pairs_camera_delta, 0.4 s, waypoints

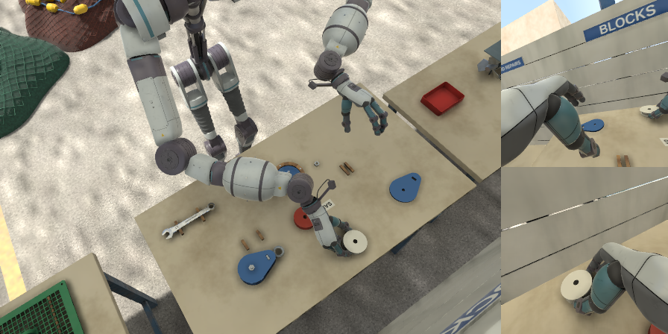R 329 250 1216, 76 40 51, -14 87 -47, 35, tips 22 20 153, 22 95 151, 9 54 88. L 387 -133 1245, 26 89 37, -65 -12 75, 102, tips 21 3 153, 30 -119 155, 6 -119 155. Base. Camera 1227, -9 -49 -87

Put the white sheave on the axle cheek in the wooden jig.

R: position x=-32 y=-37 z=-12 rotation rx=-0.7 ry=-4.3 rz=-5.9 grip=-16 thumb thumb_x=+2 thumb_y=+27 thumb_z=-9 index index_x=+4 index_y=-25 index_z=-9 middle middle_x=+0 middle_y=+0 middle_z=-5 | L: position x=+71 y=+50 z=-12 rotation rx=+12.5 ry=-9.0 rz=-2.9 grip=-1 thumb thumb_x=+0 thumb_y=-1 thumb_z=+0 index index_x=+0 index_y=-1 index_z=+0 middle middle_x=+0 middle_y=-1 middle_z=+0 | base forward=+0 left=+0 turn_left=+0.0
